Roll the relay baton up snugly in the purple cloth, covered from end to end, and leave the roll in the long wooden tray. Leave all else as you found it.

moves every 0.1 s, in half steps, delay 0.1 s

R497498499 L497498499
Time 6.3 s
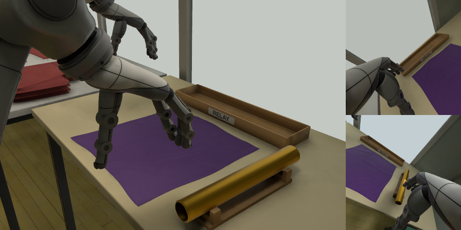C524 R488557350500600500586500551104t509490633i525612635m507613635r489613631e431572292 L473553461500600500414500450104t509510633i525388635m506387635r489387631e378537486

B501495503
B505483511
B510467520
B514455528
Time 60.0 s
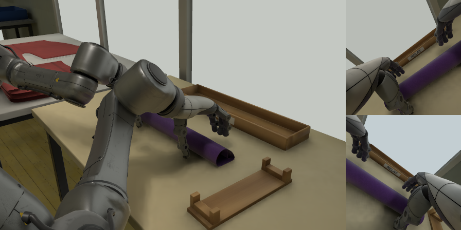C524 R516589411521596516578474557088t510499634i525603635m507603635r488603632e471567304 L488589447521596516423526442088t510501633i525397635m507397635r489397631e376554459

R523498515 L522498518
R517494512 L517494512
R512486510 L512486510502500499500
R511482508 L511482508
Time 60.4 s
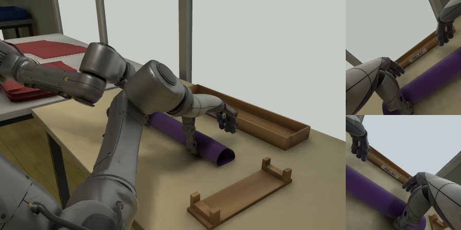C524 R521589415522596517577473557088t510499634i525603635m507603635r488603632e472566306 L492589451522596516423527442088t510501633i525397635m507397635r489397631e378552459

R514480511 L514478511
R518476513 L517478512
R522476516 L522476516
R522478518e523480522 L522476518
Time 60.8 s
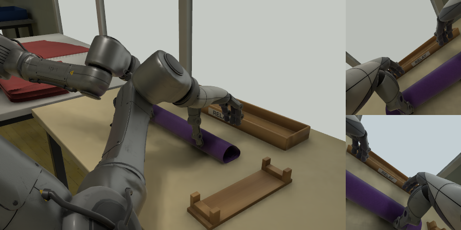C524 R524585417522596517577472557088t510499634i525603635m507603635r488603632e475564309 L496585453522596517423528442088t510501633i525397635m507397635r489397631e381550460

R525478519 L525478519
R522480516 L522480516
R499480498 L496480497e505490509
R469480478 L469480478
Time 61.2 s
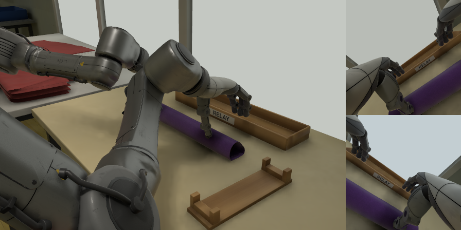C524 R529581421522596517577473557088t510499634i525603635m507603635r488603632e479560313 L501581457522596517423527442088t510501633i525397635m507397635r489397631e385547461

R451486465 L452486464
R450494463 L451496465
R468502476 L469502478
hold
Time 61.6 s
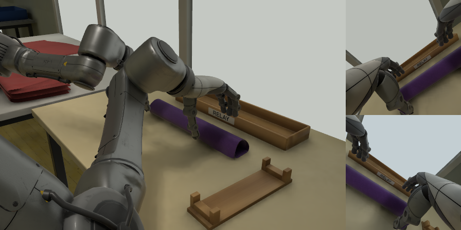C524 R520579414522596517577472557088t510499634i525603635m507603635r488603632e476563308 L492579451523596517423528442088t510501633i525397635m507397635r489397631e380549462

R500502500498500501500 L499500498
R500498500 L499500498
hold
hold
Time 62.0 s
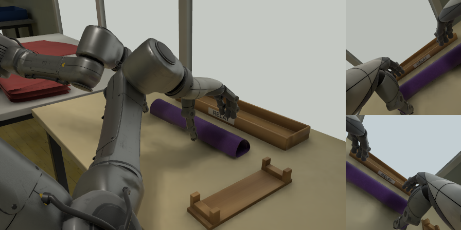C524 R520579414522596517577473557088t510499634i525603635m507603635r488603632e475564307 L492579450522596517423528442088t510501633i525397635m507397635r489397631e380550462

hold
hold
hold
R505502504498500501500t501504500i500497500m500497500r500498500 L506500504498500501500t501496500i500504500m500503500r500502500
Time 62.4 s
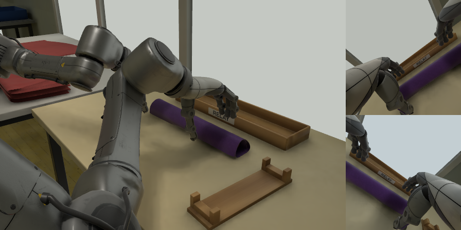C524 R520579414522596517577473557088t510499634i525603635m507603635r488603632e475564307 L491579450522596517423528442088t510501633i525397635m507397635r489397631e380550462

R513504509t501507500i500493500m500494500r500495500 L514504511497500504500t501493500i500506500m500506500r500505500
R521508514497498504500i500494500m500491500r500492500e518484518 L522506516497500504500i500506500m500509500r500509500
R524510517496498506500t501506500i500494500m500495500r500496500e521482519 L522510518497498504500t501494500i500506500m500505500r500505500
R522512516496498506500t501505500i500495500m500495500r500496500 L522512516496498505500t501495500i500506500m500505500r500505500
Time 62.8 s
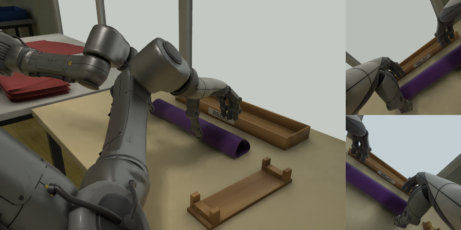C524 R523581416520597515577475558074t511505634i525596635m507595635r488597632e477563309 L495581453520597515423525442074t511495633i525404635m507405635r489404631e382549461

R515516512496500506500t500509500i500494500m500498500r500496500 L517516512496500506500t501490500i500505500m500502500r500503500e521488501
R507520505496500505500t500501500i500499500m500499500r500499500 L508520507496500506500t500498500i500502500m500501500r500501500
R503522501496500505500t500500501i500499500m500499500r500498500 L502522504496500505500m500501500r500501500
R500524500496500505500t500498500i500501500 L500522500496500505500
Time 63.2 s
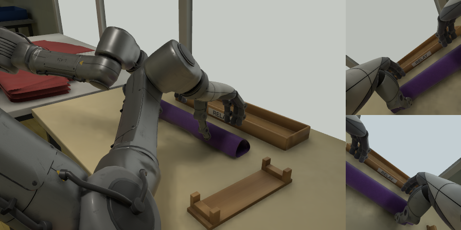C524 R526585419515598512578481559065t512511634i525592635m507593635r488594632e479560313 L498585455515598512422520441064t512488634i525409635m507407635r489407631e386547461

R500522500496500506500 L500522500496500505500
R497520499 L500520500496500505500
R499516498497500504500 L498518501497500504500
R497510499 L497510499499500503500
